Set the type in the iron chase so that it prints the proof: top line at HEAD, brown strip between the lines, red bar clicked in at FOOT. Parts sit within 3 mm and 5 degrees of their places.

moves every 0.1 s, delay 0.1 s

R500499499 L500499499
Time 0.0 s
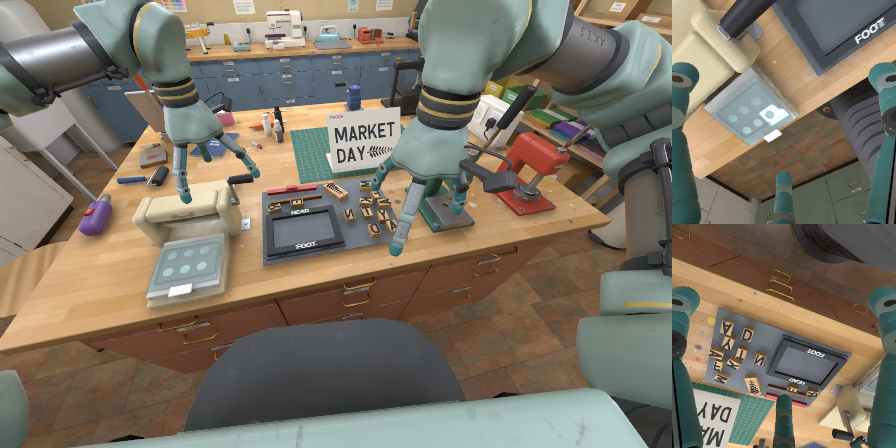C549 R531565313500600500400500491142t500418647i571541647m429541647e598527315 L436573349500600500600500510142t500582647i571459647m429459647e392524294

B501501504
B505503515
B510507531
B514511547
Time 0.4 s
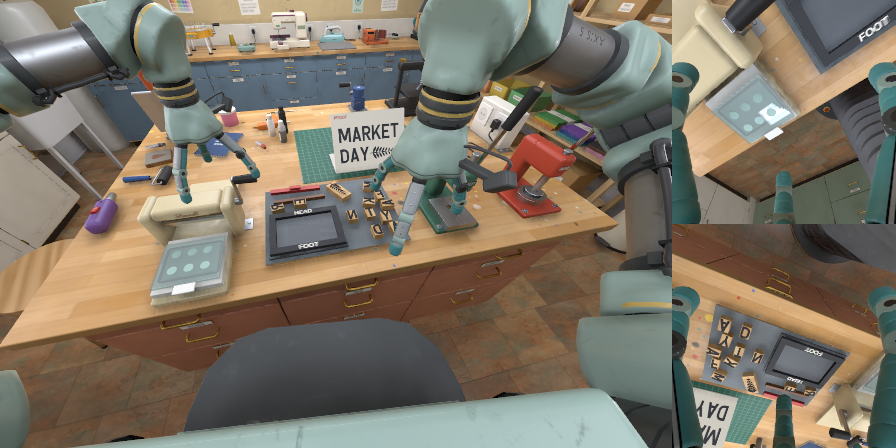C549 R531565313500600500400500491142t500418647i571541647m429541647e597527315 L436573349500600500600500509142t500582647i571459647m429459647e391524295

L496501501 B518514560
B521516569
B523518575
B523519578
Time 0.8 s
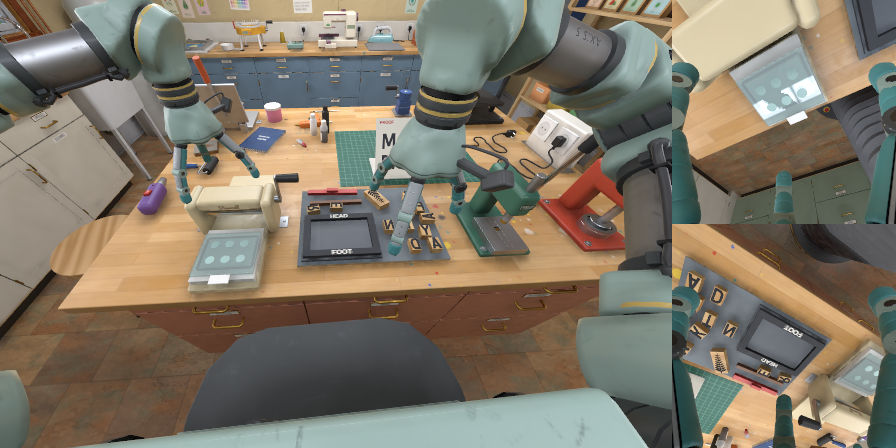C549 R531565313500600499400500490142t500418647i571541647m429541647e601527311 L435574349500600500600500510142t500582647i571459647m429459647e395524296

B522518577
B521517571
B518514562
B515512550
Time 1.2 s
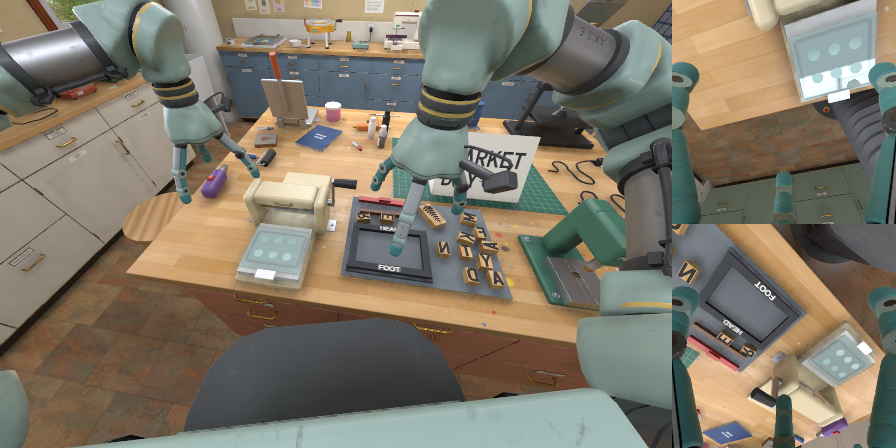C549 R531565313500600500400500491142t500418647i571541647m429541647e601527311 L436573348500600500600500510142t500582647i571459647m429459647e395524295

B510508536
B506504519
hold
hold
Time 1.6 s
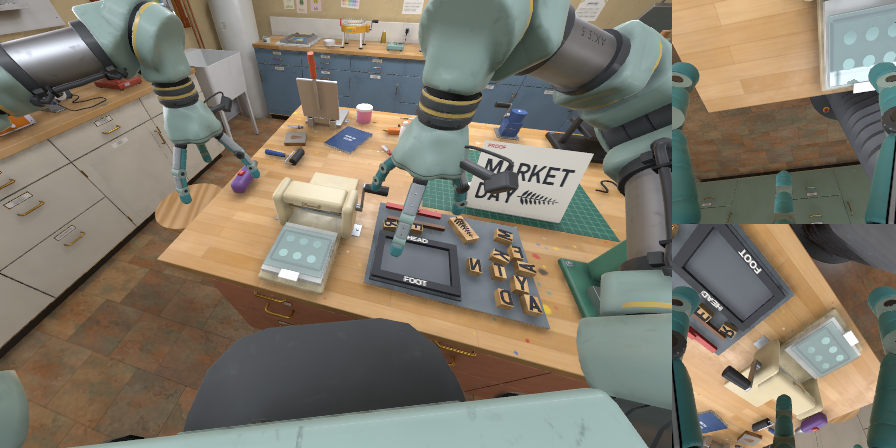C549 R532565313500600500400500491142t500418647i571541647m429541647e599527314 L436574348501600500600499510142t500582647i571459647m429459647e393524293

R503499498
hold
hold
hold
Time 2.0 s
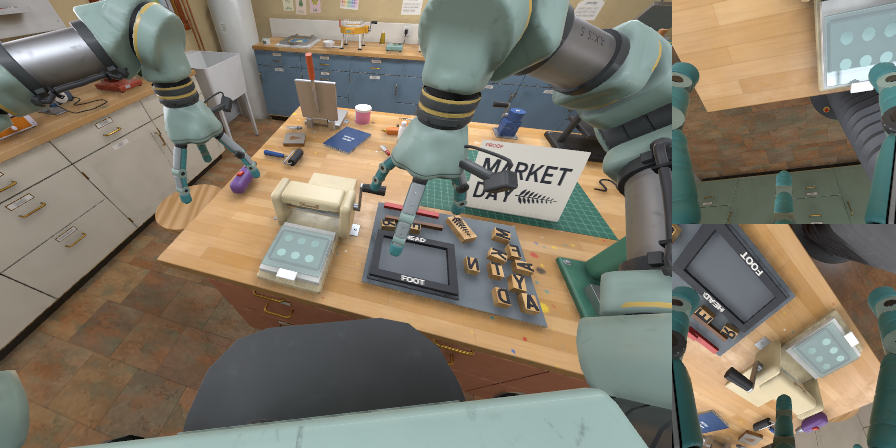C549 R531565313500600500400500491142t500418647i571541647m429541647e597527315 L436573349500600500600500510142t500582647i571459647m429459647e391524294

hold
L501498498
hold
hold
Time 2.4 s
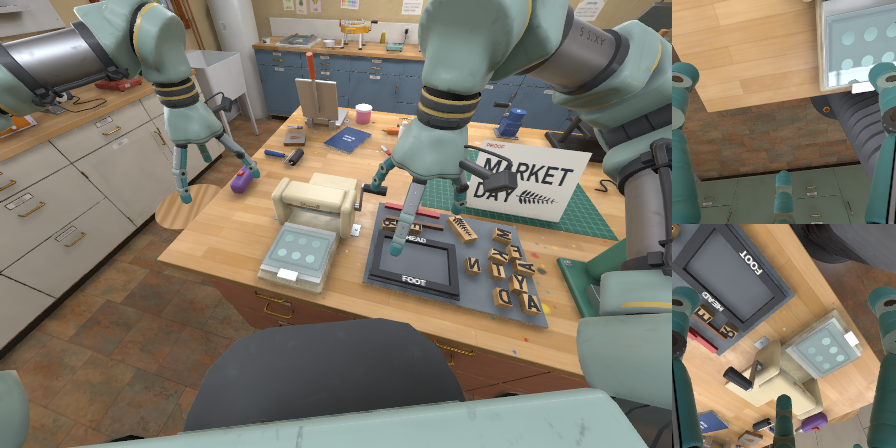C549 R531565313500600500400500491142t500418647i571541647m429541647e598527315 L436573349500600500600500510142t500582647i571459647m429459647e392524294

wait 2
Rt500501499i498499499m502499499
Rt500503500i489493503m511493503
Rt500504501i481489506m519489506
Rt500507501i481489504m519489504
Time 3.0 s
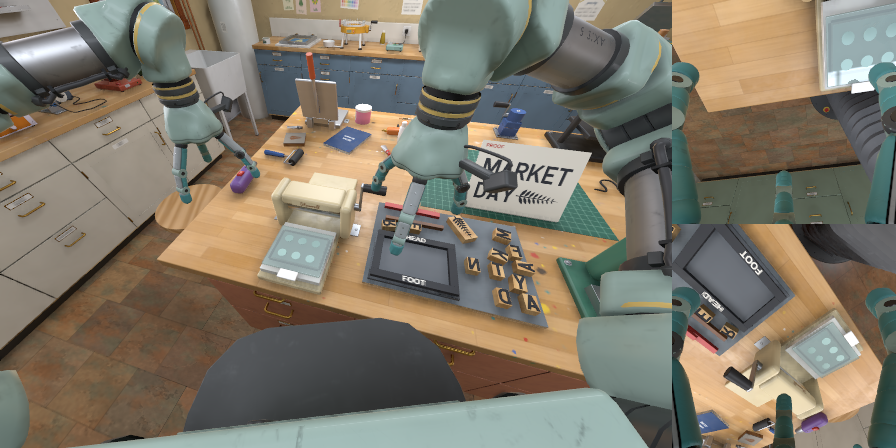C549 R531565313500600500400500491142t500419646i568539647m432539647e598527315 L436573349500600500600500510142t500582647i571459647m429459647e392524294

Rt500506501i481489503m519489503
Rt500505500i481489501m519489501
Rt500506501i481489500m519489500
Rt500507501i482490499m518490499
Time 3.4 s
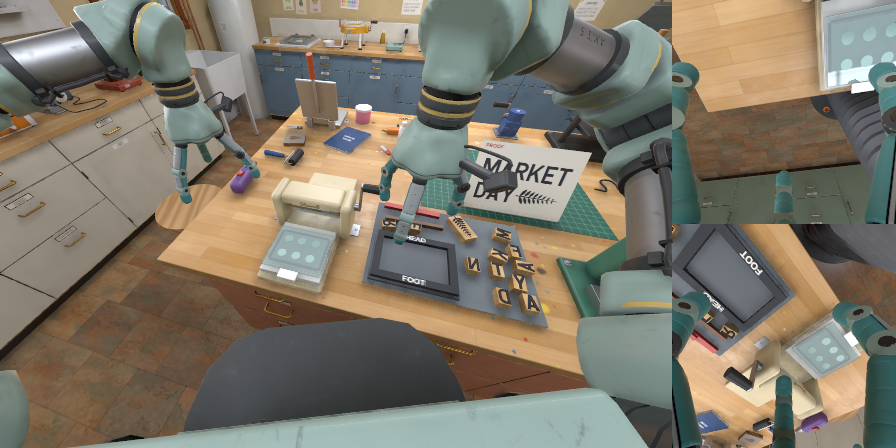C549 R531565313500600500400500491102t500427648i545526652m455526652e598527315 L436573349500600500600500510142t500582647i571459647m429459647e392524294

Rt500508500i483490498m517491498
Rt500509499i485491497m515491497
Rt500510498i486492497m514492497
Rt500508499i487493497m513492497
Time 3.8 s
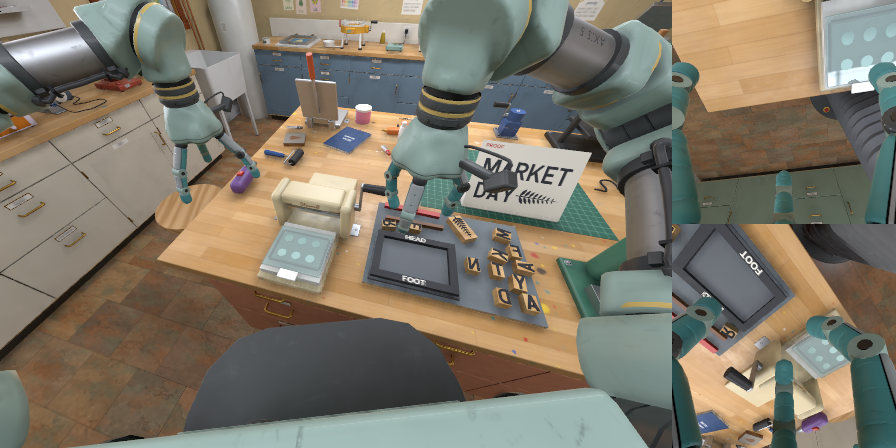C549 R531565313500600500400500491064t500436648i524514650m476514650e598527315 L436573349500600500600500510142t500582647i571459647m429459647e392524294

Ri488493497m512493497
hold
hold
hold
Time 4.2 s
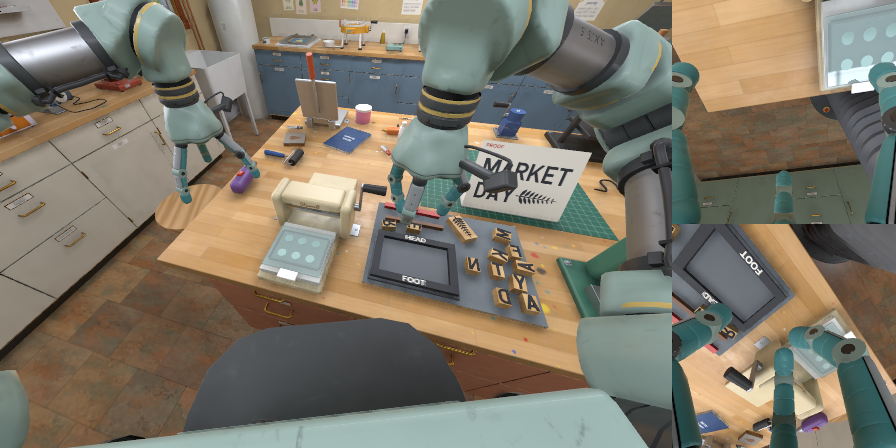C549 R531565313500600500400500491037t500444647i510506647m490506647e598527315 L436573349500600500600500510142t500582647i571459647m429459647e392524294

R500498497
hold
hold
hold
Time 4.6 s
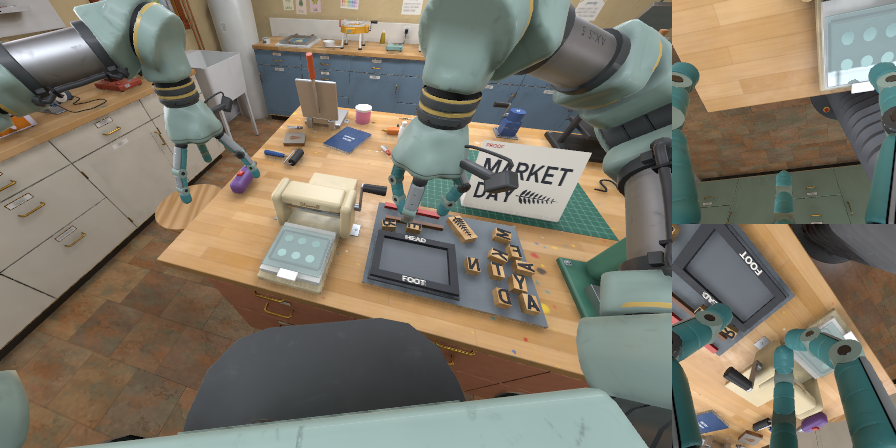C549 R531565313500600500400500491034t500444647i508505646m491505646e598527315 L436573349500600500600500510142t500582647i571459647m429459647e392524294

hold
R508499502500494500500
R518499505500487500500
R536499512500475500500
R551498517500464500500
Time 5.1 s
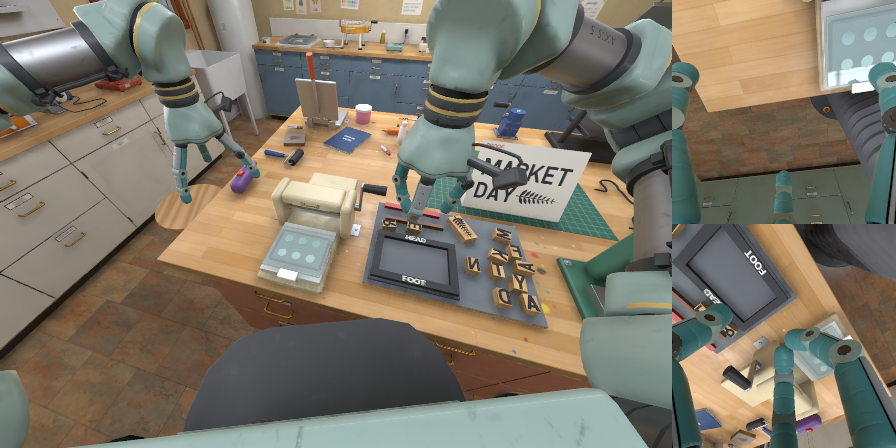C549 R535565314500600500402500482034t500444647i508505646m491505646e600527313 L436573349500600500600500510142t500582647i571459647m429459647e392524294

R563498522500456500500
R568499523500452500500
R570505524501450500500
R570511525501448500500
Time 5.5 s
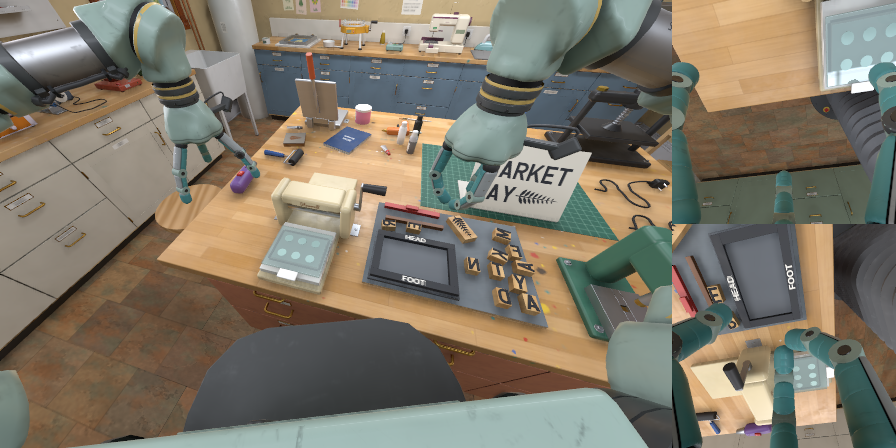C549 R554565322500600499422499438034t500444647i508505646m491505646e616526301 L436573349500600500600500510142t500582647i571459647m429459647e392524294

R570523525501447500500
R570535525501447499500
R571548526501447499500
R571557526501448499500
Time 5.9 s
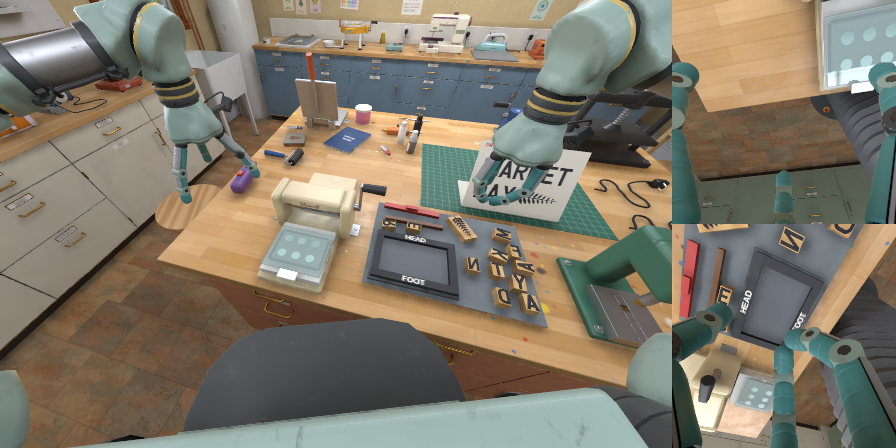C549 R578573331499600500470499405034t500444647i508505646m491505646e629529287 L436573349500600500600500510142t500582647i571459647m429459647e392524294

R571563526501448499500
R571567525501448499500
R571567525501447499500
R571565525501447499500
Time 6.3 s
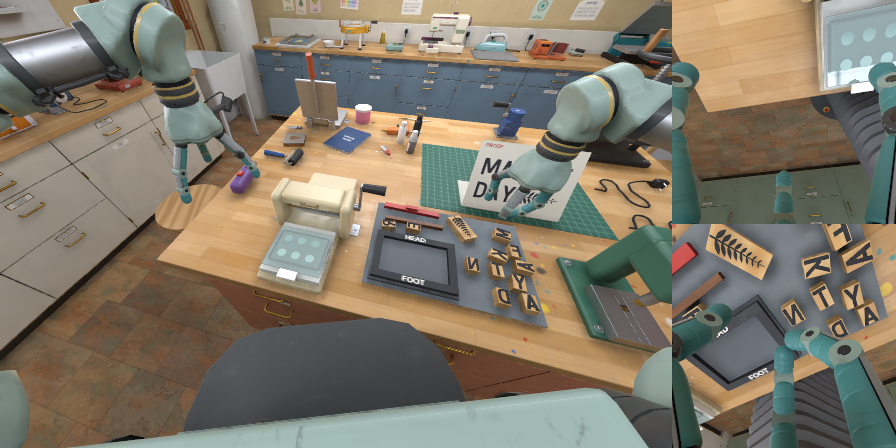C549 R599591339499600499522500402034t500444647i508505646m492505646e636539279 L436573349500600500600500510142t500582647i571459647m429459647e392524294

R569559525501448500500
R565552524501451500500
R553540520501460500500
R538528514502471499500
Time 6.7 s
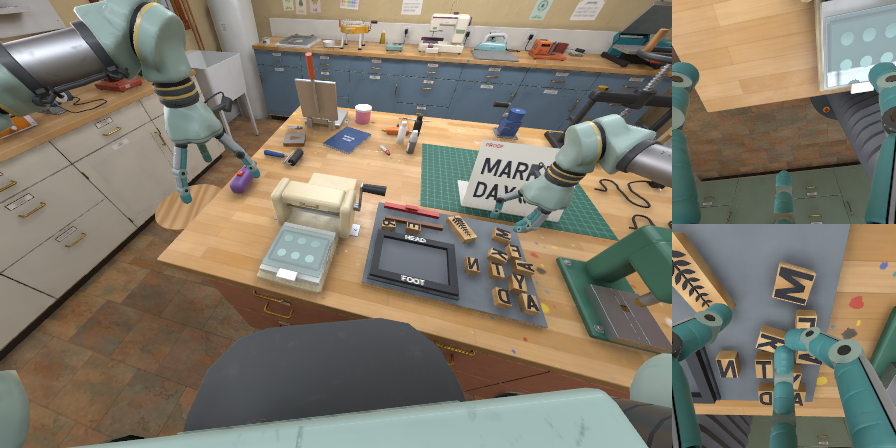C549 R625614348499600499577500436034t500444647i508505646m492505646e636545279 L436573349500600500600500510142t500582647i571459647m429459647e392524294

R520514508502483499500
R508505503
hold
hold
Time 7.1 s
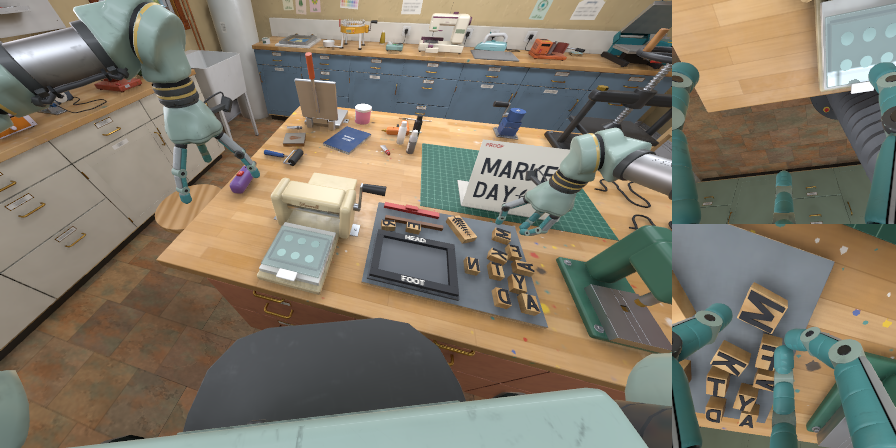C549 R633620351500600500588500453034t500444647i508505646m492505646e635548281 L436573349500600500600500510142t500582647i571459647m429459647e391524294

hold
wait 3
R497498499
hold
hold
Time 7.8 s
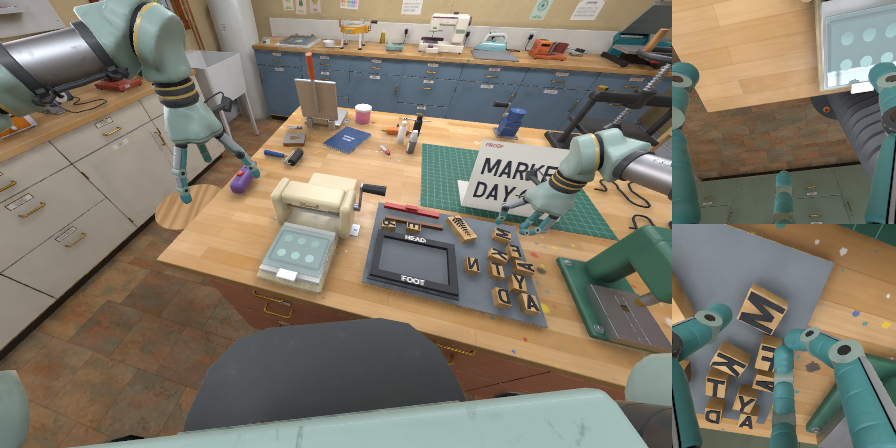C549 R632620352500600500588500453034t500444647i508505646m492505646e635548281 L436573349500600500600500510142t500582647i571459647m429459647e392524294

hold
hold
R499503499500499500500
R499509500
R498514500
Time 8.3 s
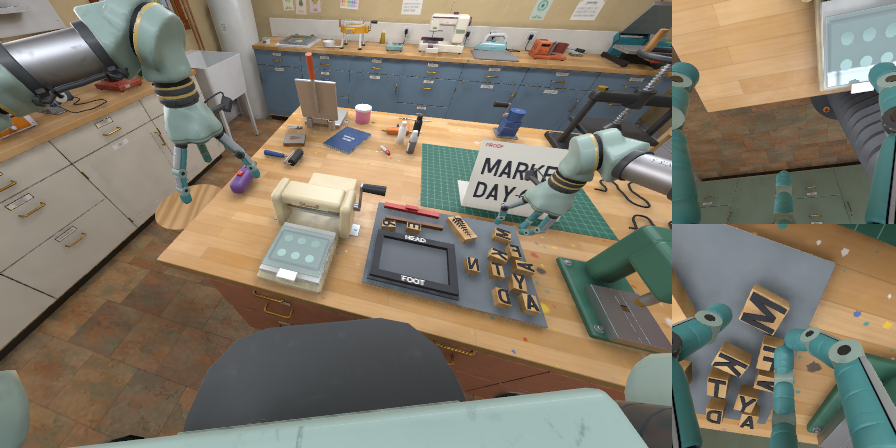C549 R632620352500600500588500453034t500444647i508505646m492505646e635548282 L436573349500600500600500510142t500582647i571459647m429459647e392524294

R498515499
R498515499
R499513498
R499510499
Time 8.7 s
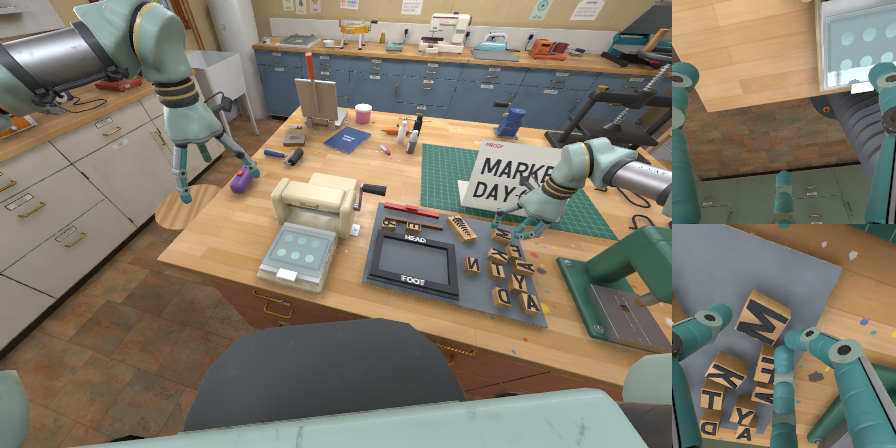C549 R632626352500600500589500454034t500444647i508505646m492505646e634550283 L436573349500600500600500510142t500582647i571459647m429459647e392524294

R498507499
R498503499500500500500
hold
hold
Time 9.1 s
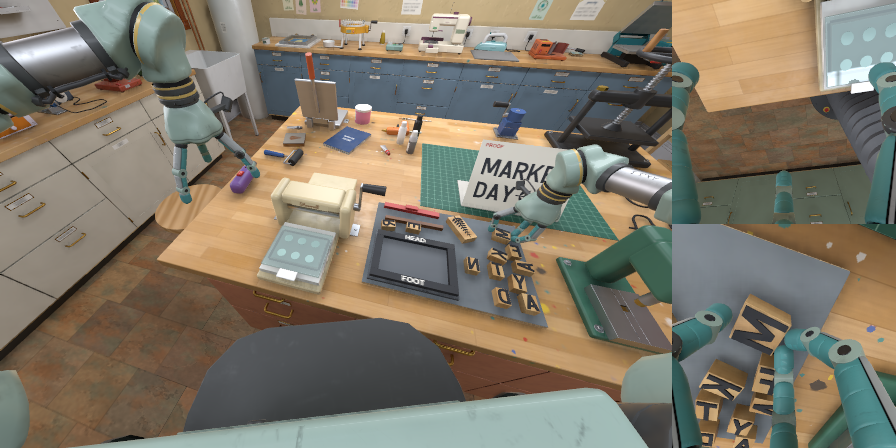C549 R632629352500600500589500454034t500444647i508505646m492505646e634551283 L436573349500600500600500510142t500582647i571459647m429459647e392524294

R499498499
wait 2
Rt500507499
hold
Rt500506500
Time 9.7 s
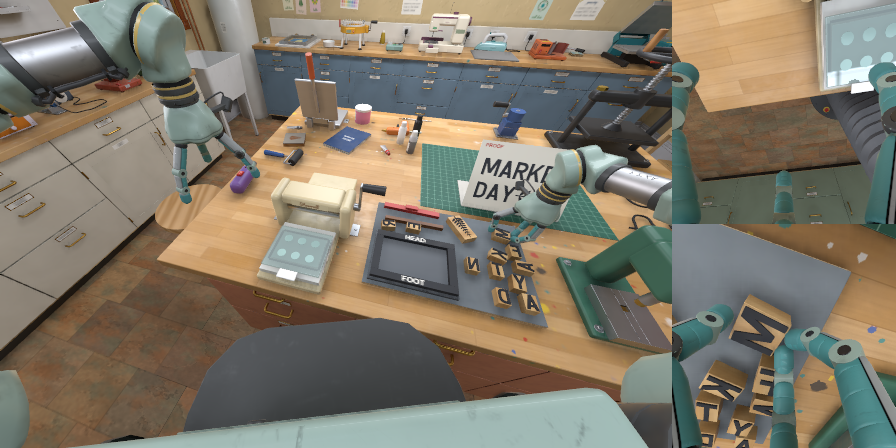C549 R632629352500600500589500454032t500447646i508505646m492505646e634551283 L436573349500600500600500510142t500582647i571459647m429459647e392524294

Rt500504500
Rt500506501
Rt500508501i500500501m500499501
Rt500509501
Rt500509500i501499501
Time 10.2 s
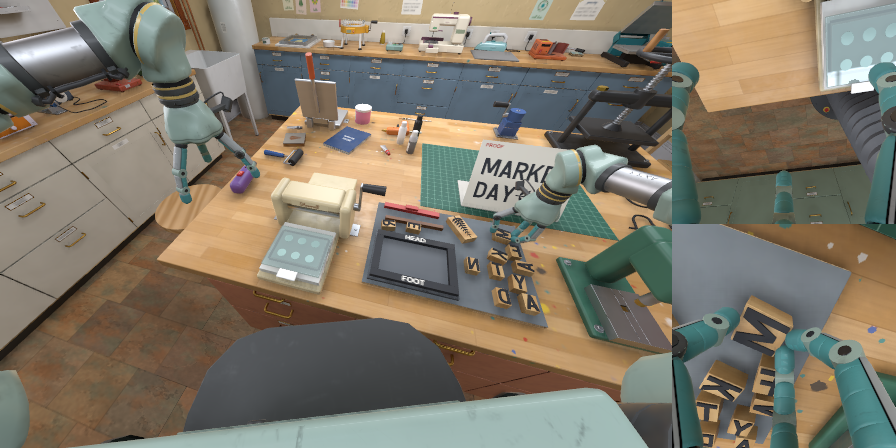C549 R632629352500600500589500454030t500450647i508505647m492506647e634551283 L436573349500600500600500510142t500582647i571459647m429459647e392524294

Rt500508498i501497499m500496499
Rt500506497i501495498m500495498
hold
hold
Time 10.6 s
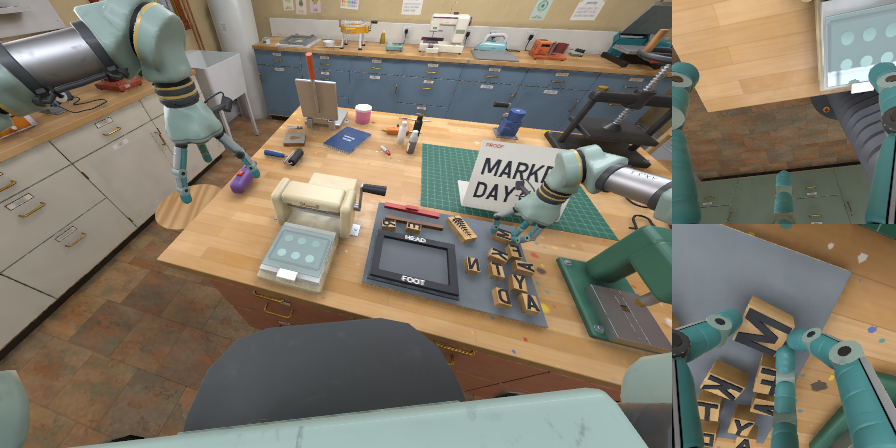C549 R632629352500600500589500454030t500452647i509506647m492506647e634551283 L436573349500600500600500510142t500582647i571459647m429459647e392524294

hold
hold
R499488499
R498478498
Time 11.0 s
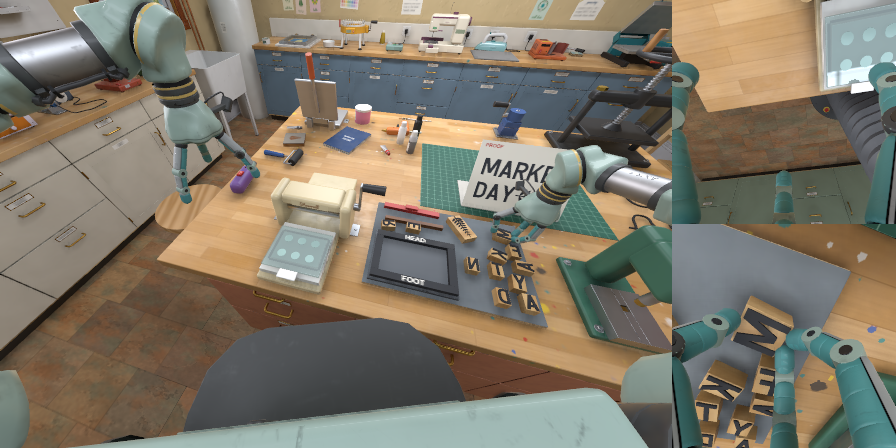C549 R632629352500600500589500454030t500451646i509505646m492506647e634551283 L436573349500600500600500510142t500582647i571459647m429459647e392524294

R492470496500504500500
R482470493500511500500e501486497
R463476487500523500500
R445482481500535500500
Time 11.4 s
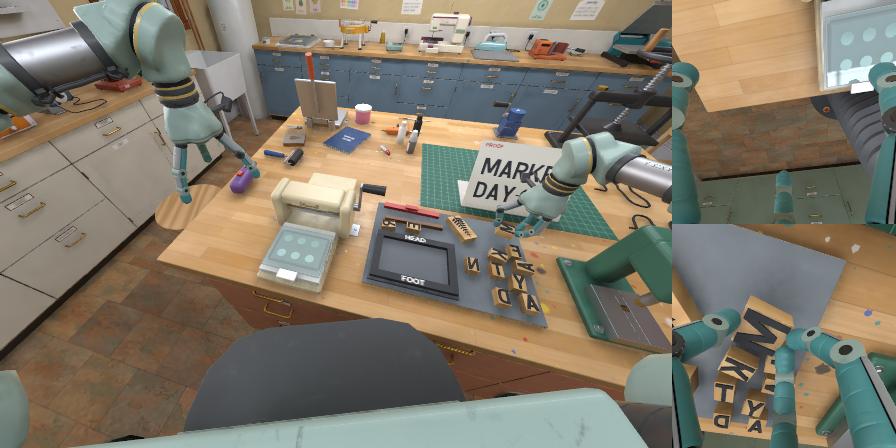C549 R630622351500600500587500450030t500451646i509505646m492506647e635549282 L436573349500600500600500510142t500582647i571459647m429459647e391524294

R430490475499544500500e502506497
R423494473499550500500e499516502 Le502502502
R421498472499551500500e496524509 Le502501502
R422499472500552500500e492523514
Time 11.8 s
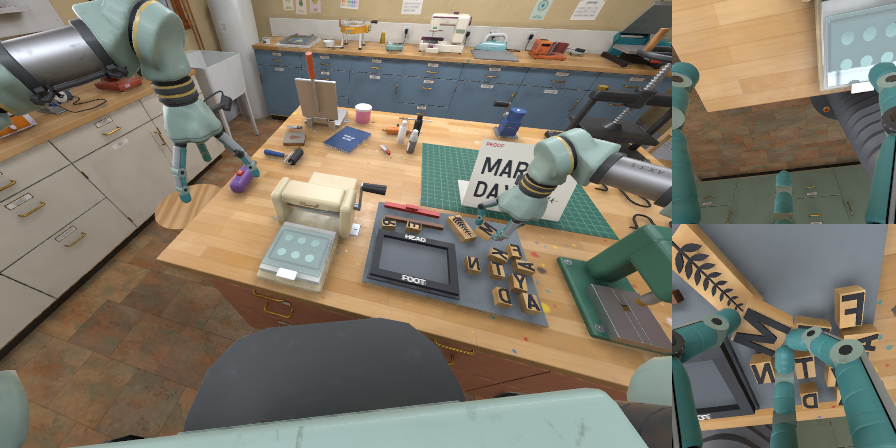C549 R606617344500600500550500414030t500451646i509505646m492506647e636548280 L436573349500600500600500510142t500582647i571459647m429459647e392524294

R423502473500551501500e487519522
R426503474500549501500
R439503478500540501500
R456502483500530500500
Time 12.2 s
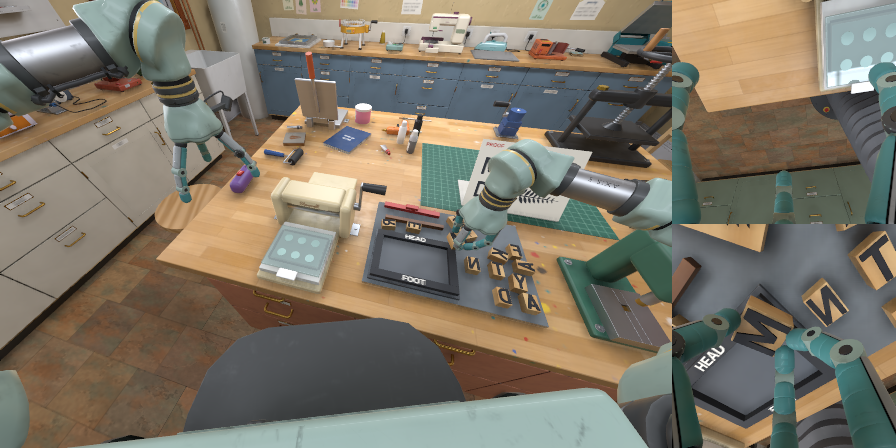C549 R584618336500600500502500400030t500451646i509505646m492506647e633555285 L436573349500600500600500510142t500582647i571459647m429459647e392524294

R475501490500518500500
hold
R496499498
R499498499500500501500
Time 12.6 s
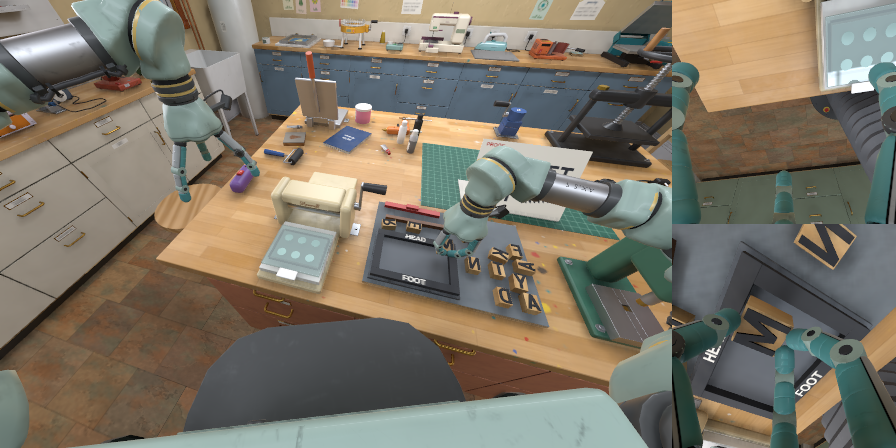C549 R573619331500600500475500403030t500451646i509505646m492506647e630557290 L436572349500600500600500510142t500582647i571459647m429459647e392524294

hold
hold
R500505499499501500500
R500511500498502499500
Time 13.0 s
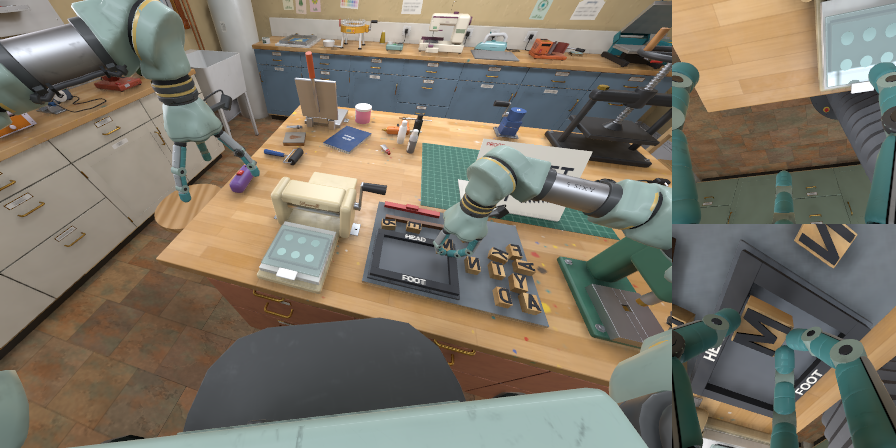C549 R573619331499600500475500403030t500451646i509505646m492506647e630557290 L436572349500600500600500510142t500582647i571459647m429459647e392524294

R499516500
R499516499
R500513498
R501509498
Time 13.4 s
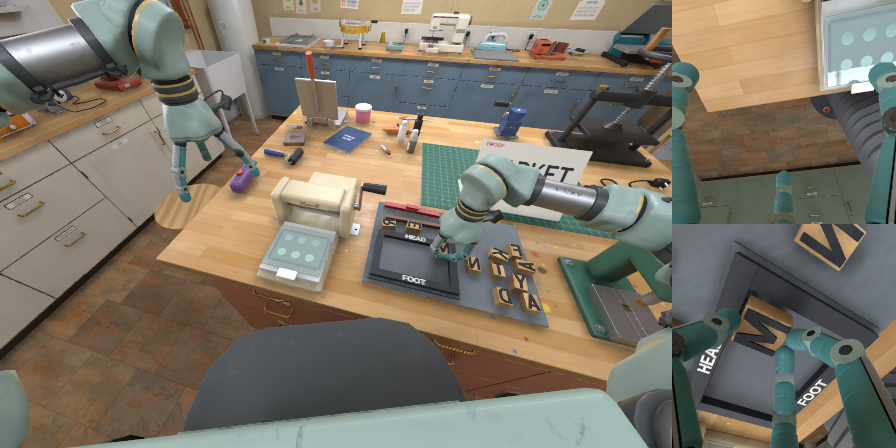C549 R573624332500600498473498404030t500451646i509505646m492506647e629559291 L436572349500600500600500510142t500582647i571459647m429459647e392524294

R502505498
R502502499
R502501499
hold
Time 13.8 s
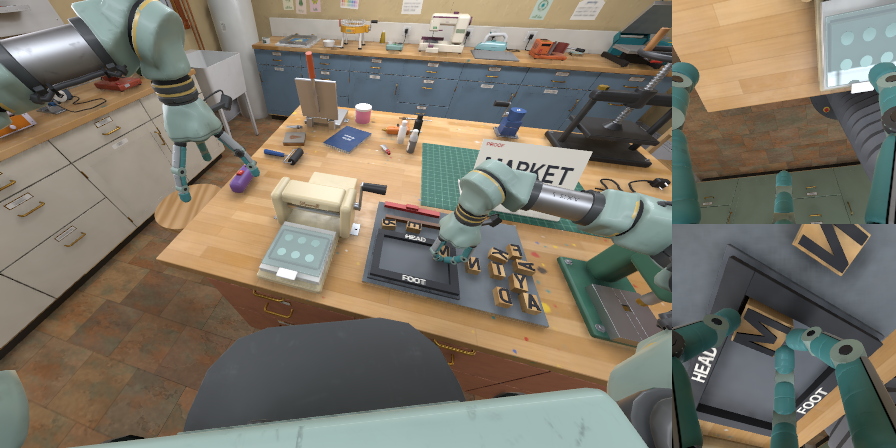C549 R573626331500600498473498404030t500451646i509505646m492506647e629560290 L436572349500600500600500510142t500582647i571459647m429459647e392524294

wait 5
R500499498
hold
hold
Rt500491500i499499500m500499500
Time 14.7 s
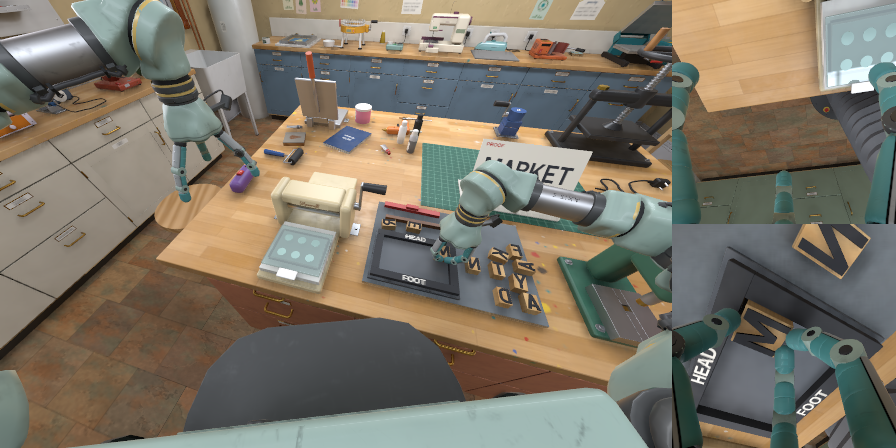C549 R574626331500600498473498404030t500451646i509505646m492505647e630561290 L436572349500600500600500510142t500582647i571459647m429459647e392524294

Rt500486500i499499501
Rt500482499i498498501m499498500
Rt500493500i499500500m500499500
Rt500504500i500500499m500501500
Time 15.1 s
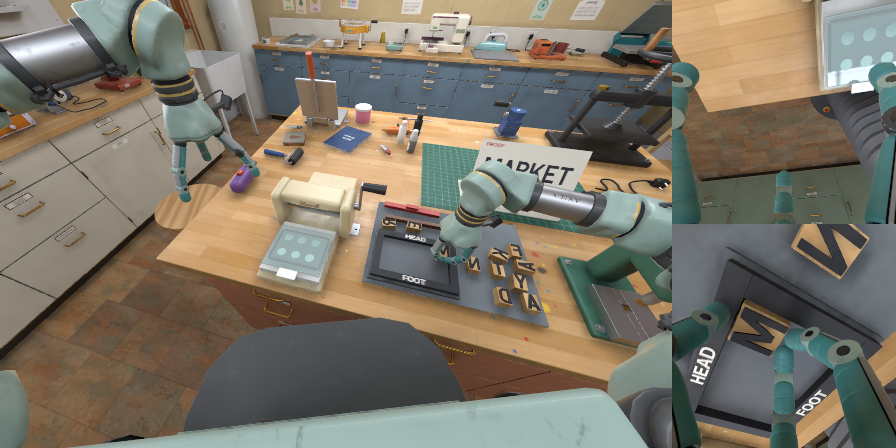C549 R574626331500600498473498404038t500439646i508505647m491505647e630561290 L436572349500600500600500510142t500582647i571459647m429459647e392524294

Rt500509501m500501500
Ri501501500
hold
hold
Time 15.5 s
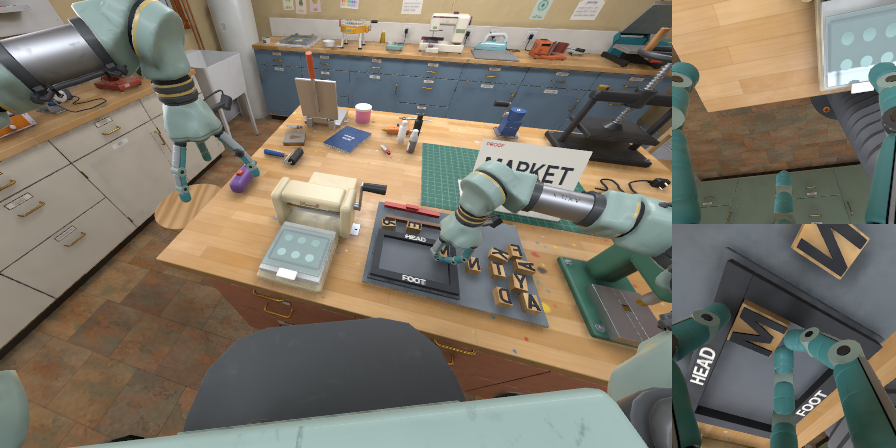C549 R574626331500600498473498404035t500443646i508505646m491505647e630561290 L436572349500600500600500510142t500582647i571459647m429459647e392524294

R500492498
R501485496500499500500
R508480491500492500500
R518480486501482500500
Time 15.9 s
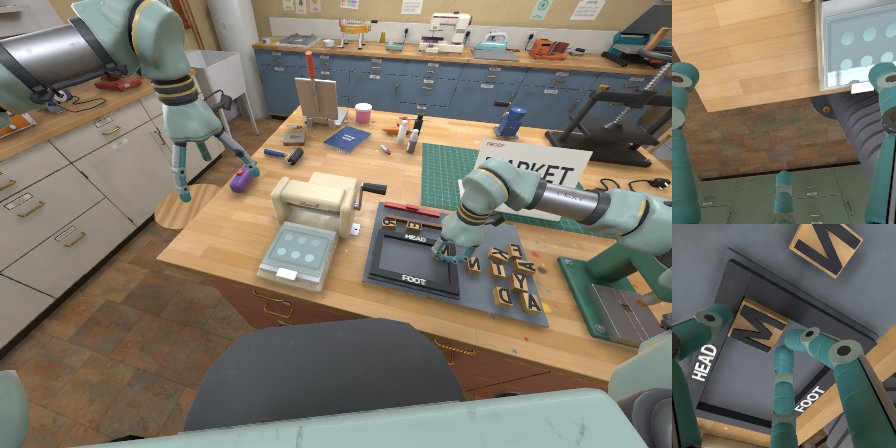C549 R574625331500600498473498404034t500444646i508505647m491505647e630560289 L436572349500600500600500510142t500582647i571459647m429459647e392524294

R535484476501467500500
R549488469501454500500
R559493463500445500500
R563497461500441500500
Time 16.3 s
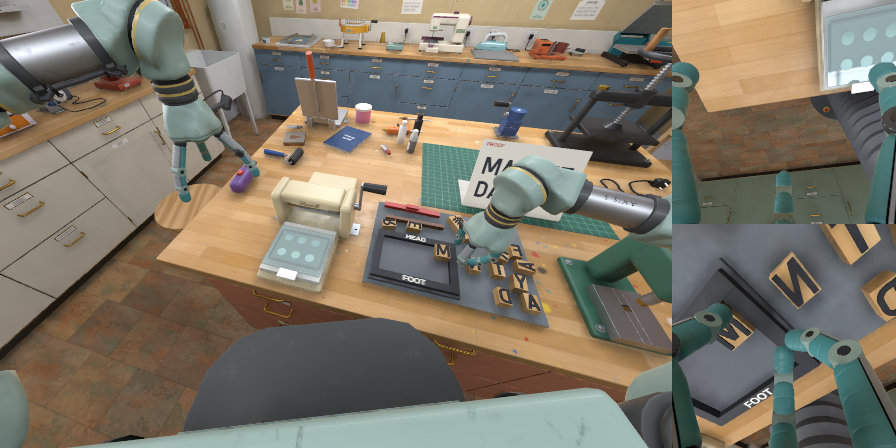C549 R586619323501600500512500401034t500444646i508505647m491505647e637555279 L436572349500600500600500510142t500582647i571459647m429459647e392524294

R563500460500440500500
R563503460500440500500
R561505461500441500500
R558507464500444500500
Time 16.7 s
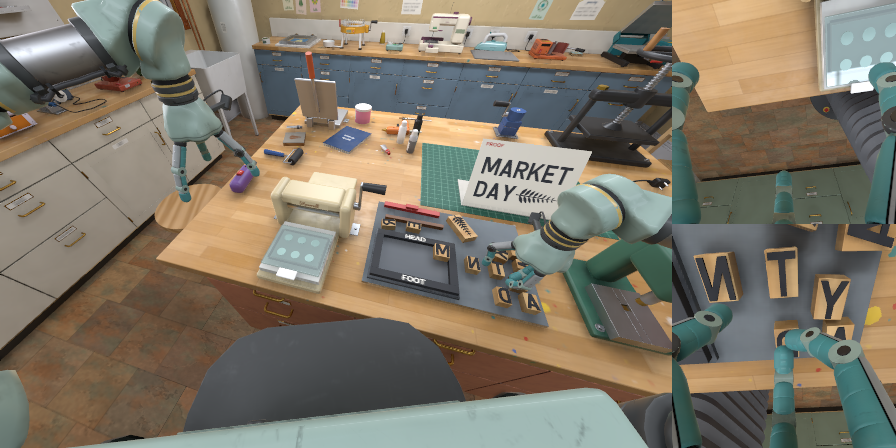C549 R604619313500600500566500425034t500444646i508505647m491505647e645552255 L436572349500600500600500510142t500582647i571459647m429459647e392524294

R547506471500454500500
R533505479500467500500
R518502488500481500500
hold
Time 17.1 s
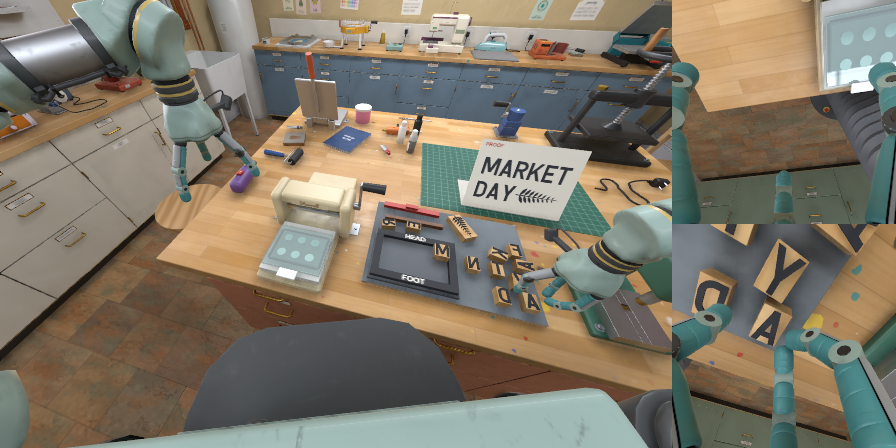C549 R622622302500600500597500474034t500444646i508505647m491505647e647550238 L436572349500600500600500510142t500582647i571459647m429459647e392524295

R501499498
hold
hold
hold
R497503498500503500500
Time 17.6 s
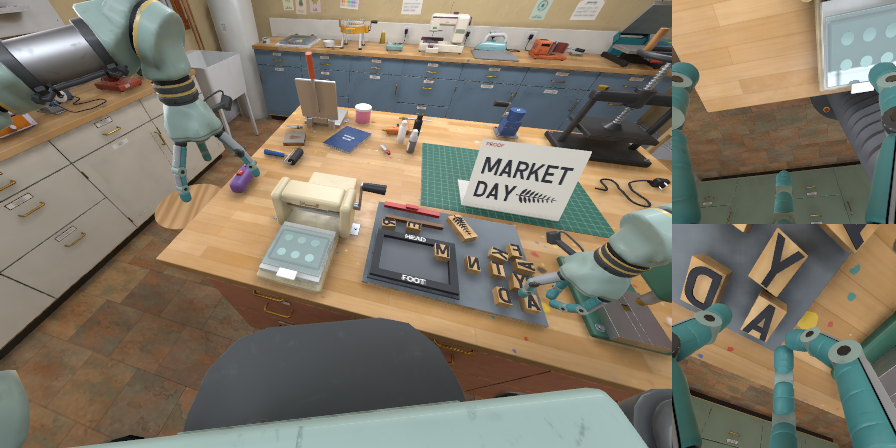C549 R624623301500600500598500479034t500444646i508505647m491505647e647549236 L436573349500600500600500510142t500582647i571459647m429459647e392524295

R496508498500505500500
R496512498
R497513499
R497511499
